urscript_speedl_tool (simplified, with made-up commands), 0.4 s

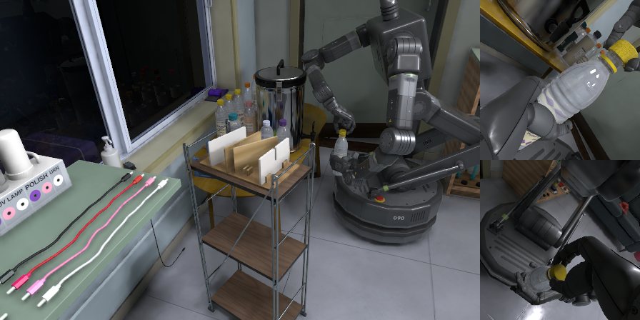R 440 723 1446, 0 100 0, 99 0 -11, 23, tips 15 27 125, 24 64 125, 6 67 126, -10 43 56, -22 42 51. L 457 860 1476, 46 5 89, 89 1 -46, 27, tips 16 -22 124, 24 -74 128, 5 -54 117, -13 -56 118, -28 -91 108. Base. Camera 1278, -3 51 86, 100 6 0

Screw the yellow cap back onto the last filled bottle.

right: speedl(in_tool([0.000, 0.001, 0.012, 0.00, 0.00, 0.21]), a=5)
right: rq_move(232)
right: set_thumb([0.000, 0.000, 0.000])
right: set_index([0.000, 0.000, 0.000])
right: set_middle([0.000, 0.000, 0.000])
right: set_ring([0.000, 0.000, 0.000])
right: set_little([0.000, 0.000, 0.000])
left: speedl(in_tool([0.001, -0.004, 0.000, 0.09, 0.00, -0.01]), a=5)
left: rq_move(225)
left: set_thumb([0.000, 0.000, 0.000])
left: set_index([0.000, 0.000, 0.000])
left: set_middle([0.000, 0.000, 0.000])
left: set_ring([0.000, 0.000, 0.000])
left: set_little([0.000, 0.000, 0.000])
set_base([0.000, 0.000, 0.000])
